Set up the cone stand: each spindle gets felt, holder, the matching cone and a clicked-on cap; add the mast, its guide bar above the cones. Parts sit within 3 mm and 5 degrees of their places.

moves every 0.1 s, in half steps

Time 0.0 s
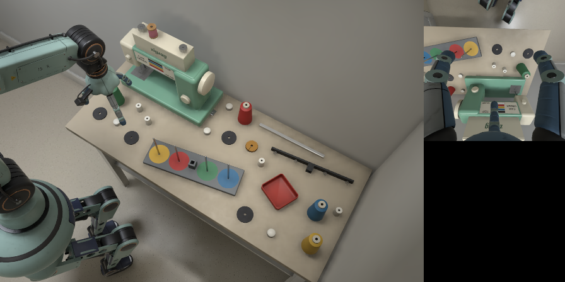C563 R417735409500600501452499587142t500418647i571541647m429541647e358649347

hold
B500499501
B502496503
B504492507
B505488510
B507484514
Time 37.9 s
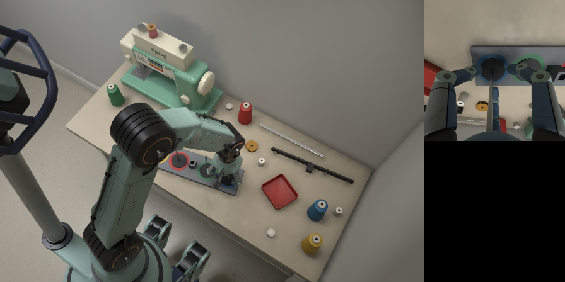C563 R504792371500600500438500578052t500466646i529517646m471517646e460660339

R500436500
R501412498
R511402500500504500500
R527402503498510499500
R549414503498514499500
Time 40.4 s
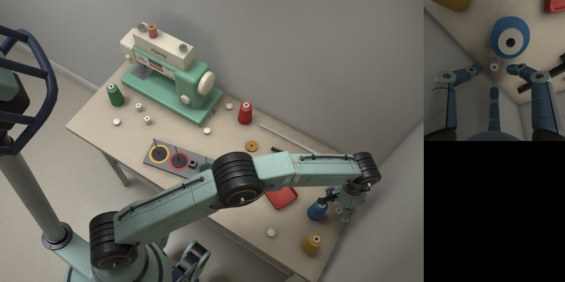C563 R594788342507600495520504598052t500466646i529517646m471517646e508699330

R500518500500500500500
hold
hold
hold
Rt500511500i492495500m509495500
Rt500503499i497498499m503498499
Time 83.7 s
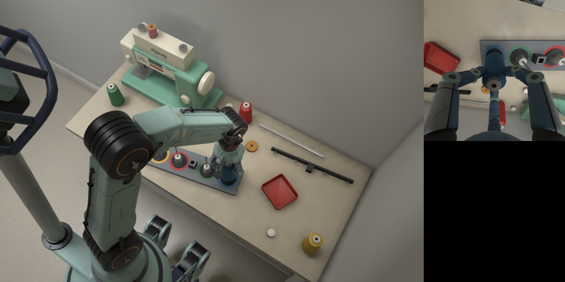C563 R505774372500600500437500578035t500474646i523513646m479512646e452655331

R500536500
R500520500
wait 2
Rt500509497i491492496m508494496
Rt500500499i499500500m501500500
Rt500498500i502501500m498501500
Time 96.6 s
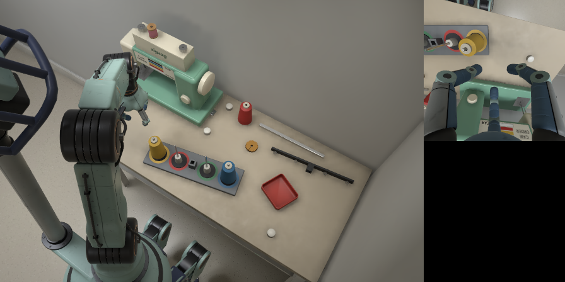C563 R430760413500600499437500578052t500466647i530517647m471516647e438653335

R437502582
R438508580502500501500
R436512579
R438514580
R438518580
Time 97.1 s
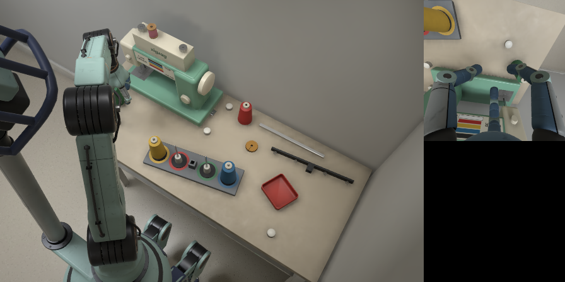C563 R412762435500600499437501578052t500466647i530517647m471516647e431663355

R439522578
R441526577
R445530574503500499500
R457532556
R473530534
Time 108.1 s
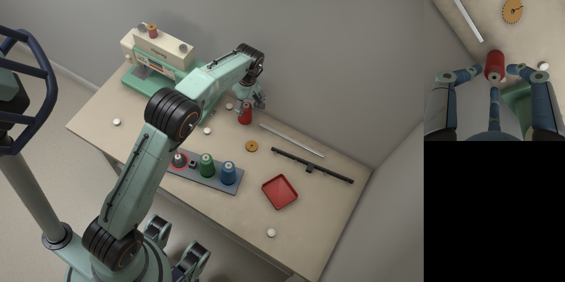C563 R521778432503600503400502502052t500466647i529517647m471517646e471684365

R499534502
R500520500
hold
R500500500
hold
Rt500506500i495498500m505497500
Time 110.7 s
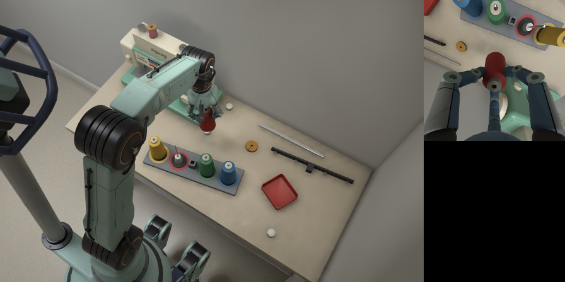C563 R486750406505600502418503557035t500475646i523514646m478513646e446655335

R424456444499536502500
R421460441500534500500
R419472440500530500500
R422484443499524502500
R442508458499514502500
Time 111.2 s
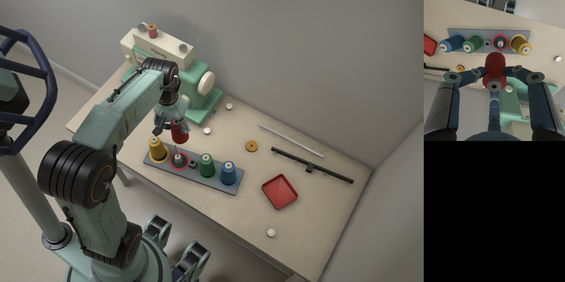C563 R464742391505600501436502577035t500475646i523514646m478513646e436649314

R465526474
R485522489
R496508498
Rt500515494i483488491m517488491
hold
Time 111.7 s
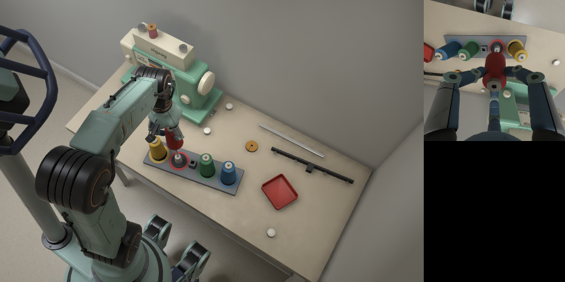C563 R461746389505600501437502578035t500475646i523514646m478513646e436648311

R500502500
R498516499499500502500
R498532499
R498550499
R500562500
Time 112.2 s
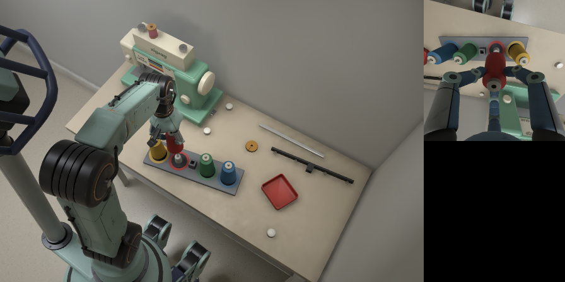C563 R461753388504600500437502578035t500475646i523514646m478512646e437649314

R500566500
R499562502499500502500
R499554502
R500546500
R500542500
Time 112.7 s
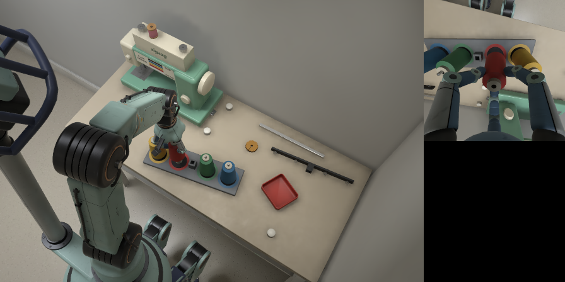C563 R461770388503600500437502578035t500475646i523514646m478512646e440651324

R498542499
R500540500
R500534500
R500522500t500516493i484488492m517488491
hold
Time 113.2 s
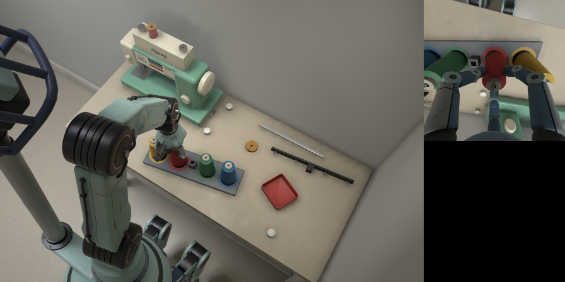C563 R461778388503600500437502578035t500475646i523513646m478512646e442652331

R500500500
hold
Rt500512495i487490494m513491494
Rt500504498i496497498m505497498
Rt500499500i501501500m499500500
Rt500497500i503502500m497502500
Rt500495500i504502500m496502500
Rt500494500i505503500m495503500
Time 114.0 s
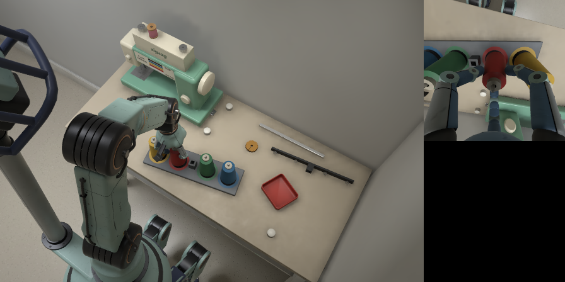C563 R461778388503600500437502578042t500471646i526515646m476514646e442652331

Rt500496500i503502500
hold
hold
hold
R500496500
R500476500
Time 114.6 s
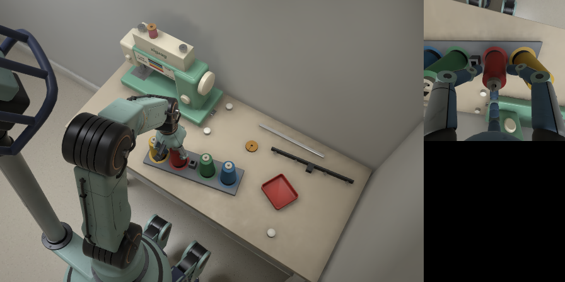C563 R461778388503600500437502578050t500467646i529517646m472516646e442652330

R500450500
R506426500501498498500
R516416504501496498500
R545446523500488500500
R573486544501478498500
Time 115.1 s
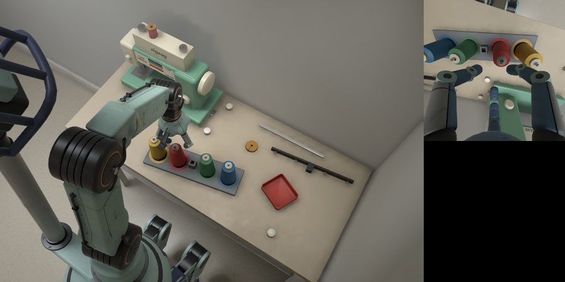C563 R468761392504600501432502573050t500467646i529517646m472516646e439650322

R582516558503470499500
R578528563505466498500
R570536564505466498500
R563538566505464498500
R556540567505462498500
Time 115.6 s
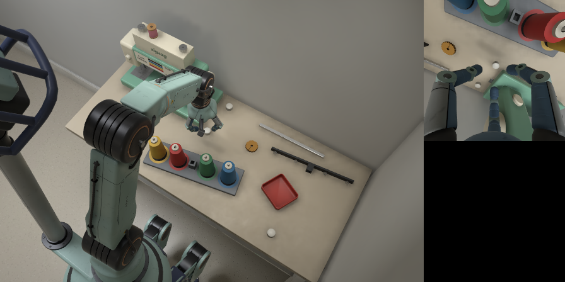C563 R487770409504600506412500548050t500467646i529517646m472516646e449657340

R553540566507464499500
R549542569507464499500
R550544573507464499500
R547548579506464500500
R545550580506466500500
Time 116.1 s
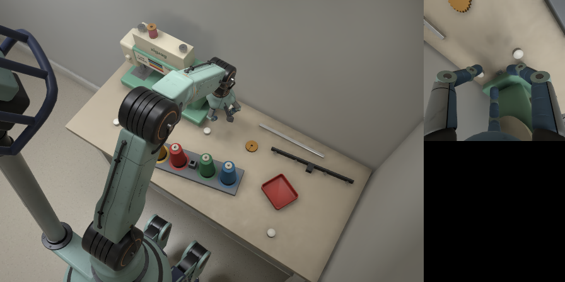C563 R501781429500599511401498516050t500467646i529517646m472516646e460670357

R539552582504472500500
R531552580504478500500
R518546566504486500500
R507538546
R501522522
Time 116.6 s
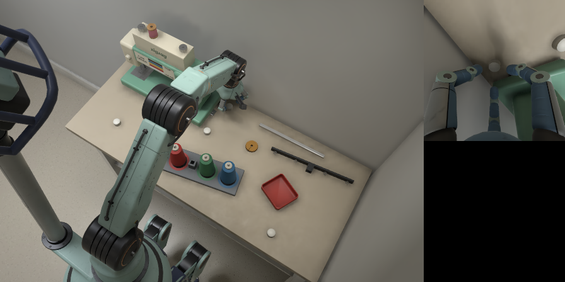C563 R507793445498599513400498502050t500467646i529517646m472516646e468688371

R500508506
hold
hold
Rt500505500i497498500m503498500
hold
Rm503498500
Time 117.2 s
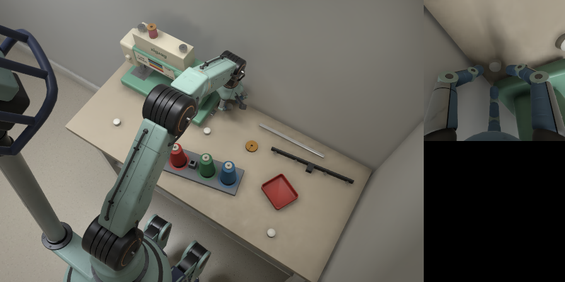C563 R507793446498599514400498502047t500469646i527516646m473515646e468688371

Rt500503500i497498500m503498500
Rt500501500i500499500m501500500
Rt500505498i494496498m506497498
Rt500501500i498499500m501500500
Rt500504499i495498499m504498499
Rt500507498i491495497m509495497
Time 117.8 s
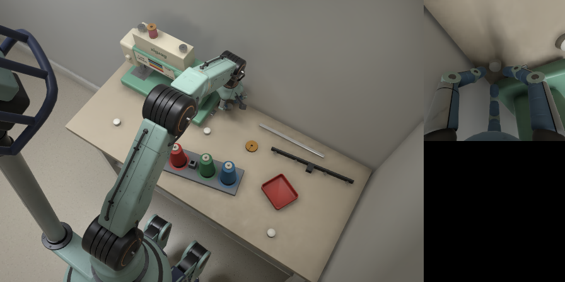C563 R506793446499599514400498502035t500475646i522513645m478513645e468688371

Rt500501500i499500500m501500500
Rt500496502i504502502m497502502
Rt500494502i506503503
R500508500
R503524499
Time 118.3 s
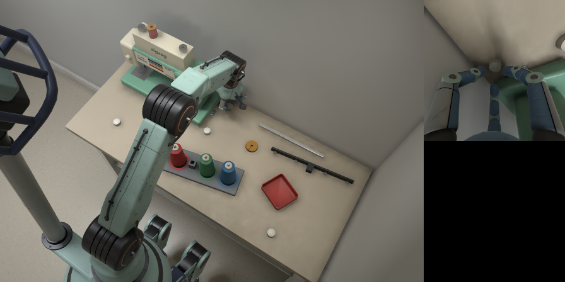C563 R507794446499599514400498502036t500474646i523513647m478513646e468689371

R503534499
R501536498
R500526500m499500500
R500512500
Rm498502501
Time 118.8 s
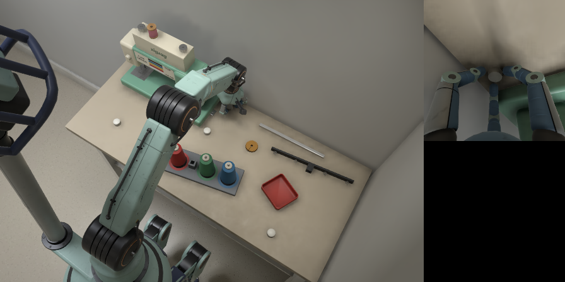C563 R507801445498599514400498502036t500473646i523513647m478511646e470692373

Rm498503501
hold
R497502501t500505500i495497500m504499500
hold
Rt500505500i495497500m504499500
Rt500505500i495497500m504499500
Rt500505500i495497500m504498500
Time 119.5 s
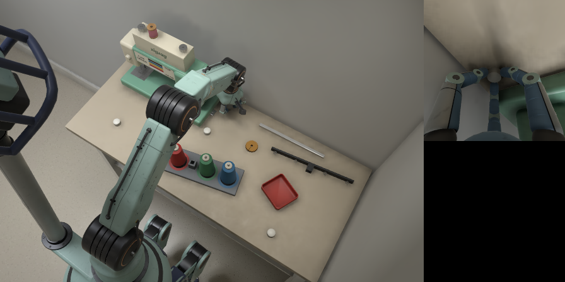C563 R507801445498599514400498502025t500479647i518510647m483510646e470692373

Rt500499500i499500500m504498500
Rt500505498i493496497m505497498
Rt500515493i482489489m516491490
Rt500523488i472484481m526486482
Rt500525486i470482478m528484480
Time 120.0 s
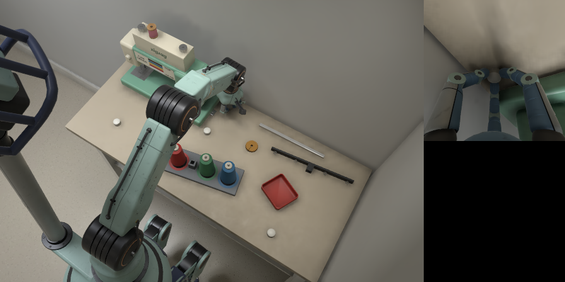C563 R507801445499599514400498502020t500481646i516509646m486509645e470692373

R501486498m526484481
R502464496t500523487
R500442480500506500500i471483479
R498426458500516500500
R498424434500524500500
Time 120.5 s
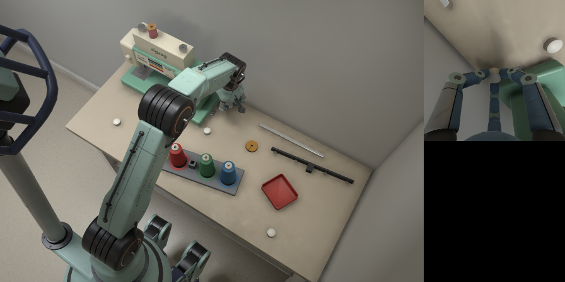C563 R507789441499599514400498508020t500482646i515509646m486509645e467683368

R497434420500530500500
R497444414497534501500
R496450412497536501500
R496456412500536500500
R496460412500538500500
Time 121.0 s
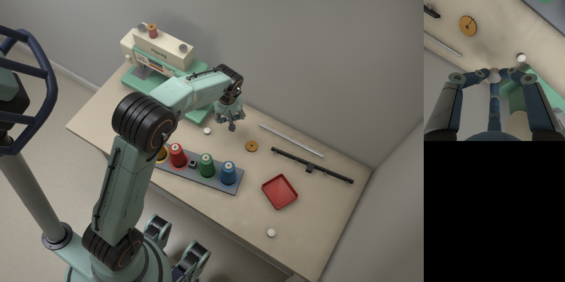C563 R506773415505599515409498542020t500482646i515509646m486509645e459665349

R498462412497536501500
R496464412497536501500i472482479
R497468405497536501500
R496470401497534501500
R497474399497532501500
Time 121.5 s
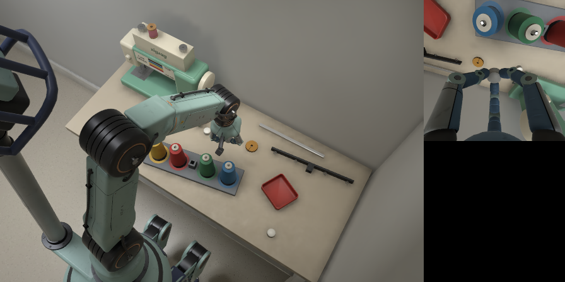C563 R505764390508599512428498569020t500482646i515509646m486509645e449654332

R495478398498528499500
R496490412498520499500
R498506434
R500514463
hold
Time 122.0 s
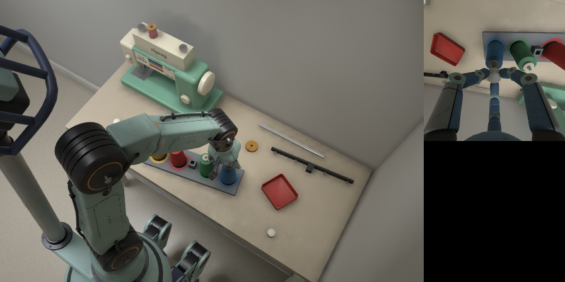C563 R504763372510599511437498577020t500482646i515509646m486509645e441650322

R501502498
hold
hold
R501504498497500503500
R503508497494500504500
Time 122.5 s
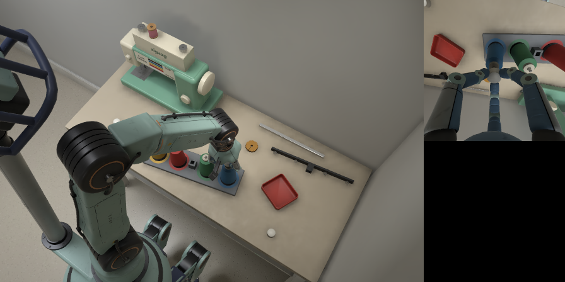C563 R504764371509599509437499577020t500482646i515509646m486509645e442651323

R505510498494500504500i472481479m525483482
R504510500494500504500
R502512501
R500514500499500502500
R500516500
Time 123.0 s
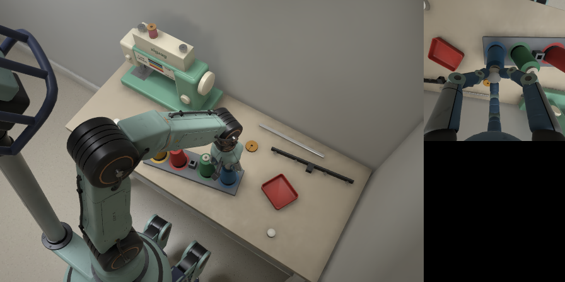C563 R505767371506600505437500578020t500481646i515509646m486508645e445652326

R500518500
R500518500
R500518500
R500524500
R500528500i471484479m526485481
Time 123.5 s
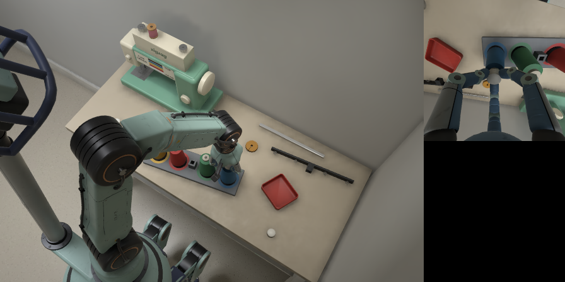C563 R505770371506600506437500578019t500482646i514508645m486508645e447652327

R501526498
hold
Ri473483482
hold
R500520500
R500514500
R500508500
R500500500
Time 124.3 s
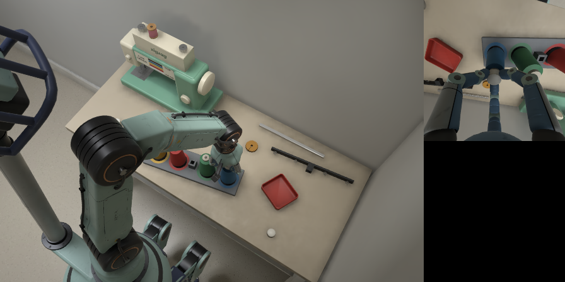C563 R505770371506600506437500577019t500482645i514510645m485509644e447652327

R500496500
R501496498
Rt500518491i478486486m521489487
Ri477486485m522488487
Rt500521489i474484482m525486484
Rt500517492i479487487m521489488
Rt500506498i492495497m508496497
Rt500499500i501500500m499500500
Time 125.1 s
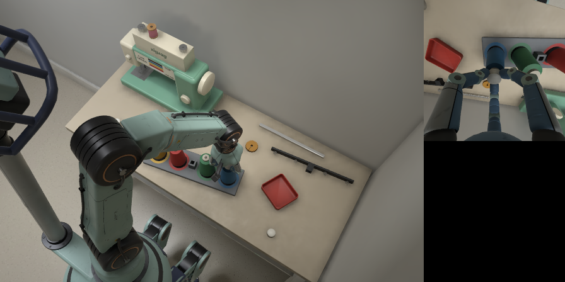C563 R505769371506600505437499578021t500481646i515510646m484509646e446652327

R500498500t500497500i503501500m498501500
Rt500495499i504502499m496502499
Rt500494500i506503500m495503500
hold
Rm497502501
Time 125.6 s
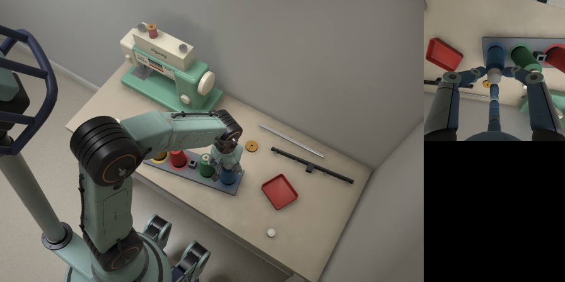C563 R505769371506600505437500578034t500475646i521513646m479512646e446652327

hold
hold
R500496500
R501478498
R506458492
R521456470497500501500
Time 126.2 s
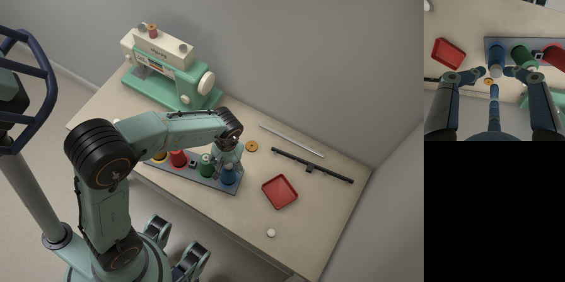C563 R506763370506600505437500577036t500474646i522514646m478513646e444651325

R540470445
R552498433498500504500
R554526427498500504500
R554542429497502503500
R553550431495502502500
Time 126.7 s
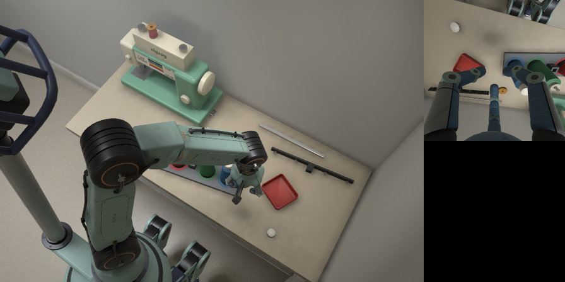C563 R520767351503600504437499578036t500474646i522514646m478513646e449653325

R550554432
R550558432497500501500
R549558436497500503500
R548560438
R545562441497500501500
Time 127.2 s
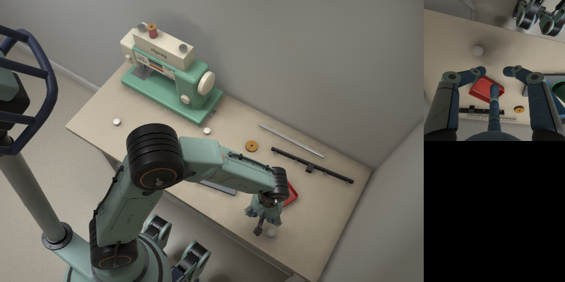C563 R533783333500600501437499578036t500474646i522514646m478513646e468659327

R541560444497500501500
R533552458
R520540474
R509522489
hold
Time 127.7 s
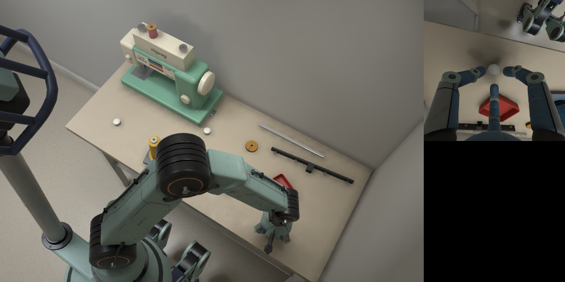C563 R539794325500600500437500578036t500474646i522514646m478513646e480666325

hold
hold
R499514497
R500528496
R501534498
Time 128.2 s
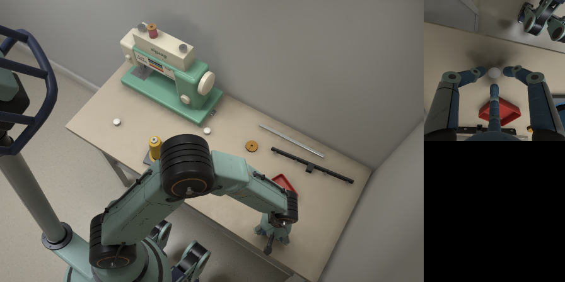C563 R539798324500600500437500578036t500474646i522514646m478513646e482668325

R500532500
R498518499
hold
R500500500
hold
Rt500504500i497497500m504498500
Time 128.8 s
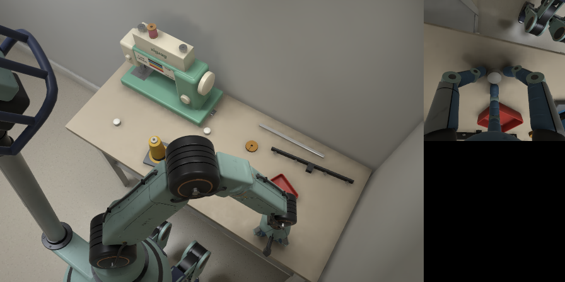C563 R539801324500600500437500578036t500474646i522514646m478513646e485670326

hold
Rt500504500i497497500m504498500
Rt500504500i496498500m504498500
Rt500504500i496498500m504498500
Rt500504500i496498500m504498500
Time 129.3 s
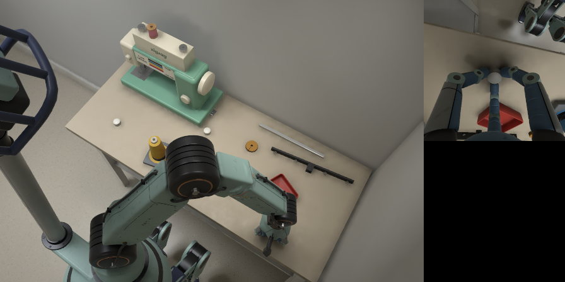C563 R539801324500600500437500578024t500480647i518510647m483510647e485670326

Rt500501500i499500500m501499500
Rt500509496i488493494m511493494
Rt500517491i478487486m522487486
Rt500523486i471483479m529483478
R500496500m528484480
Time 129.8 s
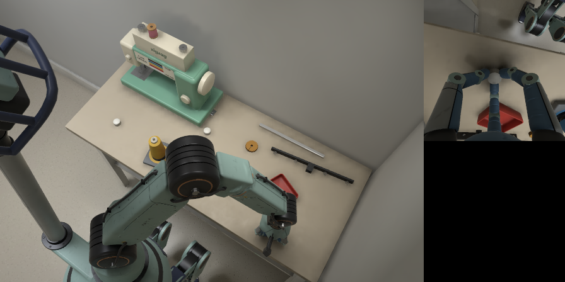C563 R539801324500600500437500578020t500482646i516509646m485509646e485670326

R494478500t500522488i473484481
R483458504
R459446515
R436444529
R424444542
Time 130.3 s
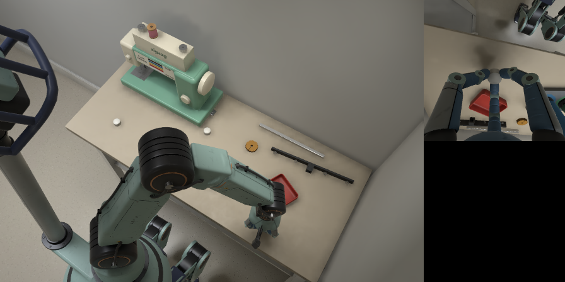C563 R529788329501600500437500578020t500483645i516509646m485509646e473662326

R423448548
R428452552
R430452557
R430452564
R433454565
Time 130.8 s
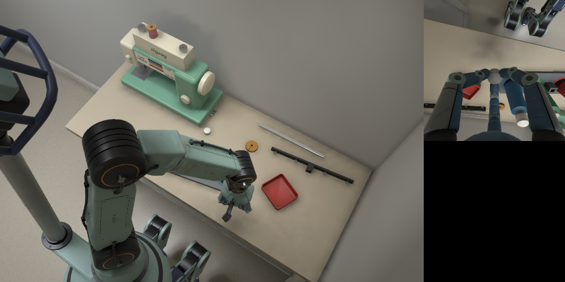C563 R509775344501600500437500578020t500483645i516509646m485509645e450653325

R436456569
R437458573
R440462575
R445464579500500500500
R449468585
